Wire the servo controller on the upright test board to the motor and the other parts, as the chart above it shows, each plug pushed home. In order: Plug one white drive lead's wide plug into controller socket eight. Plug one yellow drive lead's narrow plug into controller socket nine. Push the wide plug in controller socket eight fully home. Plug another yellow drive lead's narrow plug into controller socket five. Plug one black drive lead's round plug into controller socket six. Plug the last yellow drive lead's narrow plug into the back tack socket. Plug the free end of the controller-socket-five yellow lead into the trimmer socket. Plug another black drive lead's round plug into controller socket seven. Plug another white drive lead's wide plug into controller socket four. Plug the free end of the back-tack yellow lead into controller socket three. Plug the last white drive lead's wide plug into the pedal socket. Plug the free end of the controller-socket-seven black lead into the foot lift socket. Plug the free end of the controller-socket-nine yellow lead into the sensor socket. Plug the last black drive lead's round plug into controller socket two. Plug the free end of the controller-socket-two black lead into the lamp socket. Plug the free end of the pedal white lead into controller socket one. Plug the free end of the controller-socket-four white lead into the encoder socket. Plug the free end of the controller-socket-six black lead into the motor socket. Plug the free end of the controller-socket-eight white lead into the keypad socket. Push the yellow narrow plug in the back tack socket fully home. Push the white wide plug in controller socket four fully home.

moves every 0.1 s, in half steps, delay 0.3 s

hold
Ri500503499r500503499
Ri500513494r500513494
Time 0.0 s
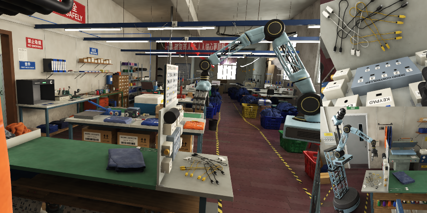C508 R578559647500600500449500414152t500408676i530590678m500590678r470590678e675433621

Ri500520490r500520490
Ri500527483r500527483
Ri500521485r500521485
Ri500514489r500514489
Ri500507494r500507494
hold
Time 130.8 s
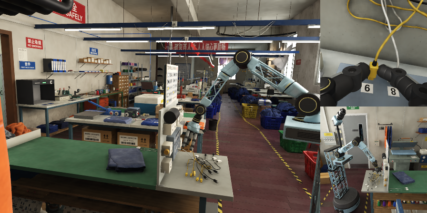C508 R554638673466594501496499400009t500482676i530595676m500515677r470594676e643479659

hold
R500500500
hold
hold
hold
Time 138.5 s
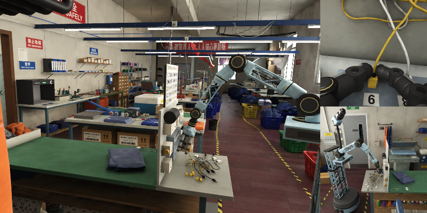C508 R550643674470595504485500401001t500487675i530604672m500511677r470597676e636484653

R488496497
R490496498t500520490i500497501m500470484r500501499
Rt500512494i500509496m500480490r500510495
Rt500500499i500520488m500497498r500517491
Rt500493501i500517490m500506501r500522487
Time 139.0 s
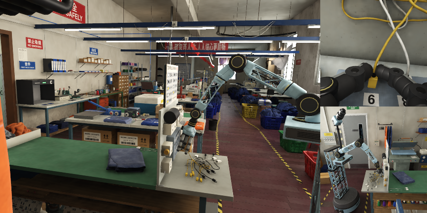C508 R550643674470595504485500401001t500487675i530596676m500511677r470595676e636484653

R490498498t500493501i500516489m500508502r500518488
Rt500494501i500512491m500508502r500512490
Ri500509493m500505501r500506494
Rt500498500m500501500r500505496
Rt500501500i500502498
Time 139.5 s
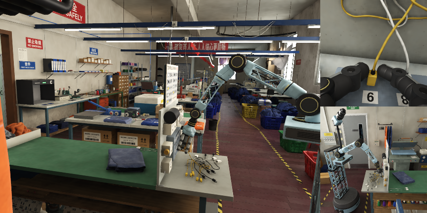C508 R548643673469595504485500401014t500480676i530618663m500517678r470619662e636483653

Rm500499500
Rr500504496
Ri500503497
Rr500503497
Rr500505496
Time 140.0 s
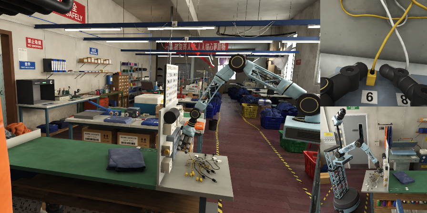C508 R548643673469595504486500401017t500479676i530622659m500519679r470622659e636484653

hold
Rr500502498
R502498499t500498500m500501500
R508498499t500497500m500503500
R516496497
R528490494
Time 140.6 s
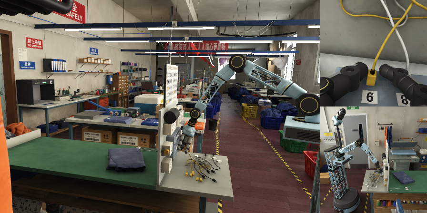C508 R548643673469595504486500401017t500479676i530622659m500519679r470625657e636484653

R539482489
R546472480501500502500
R541468469501500508500t500499500m500501500
R522472451503500516500
R500482441504500518500
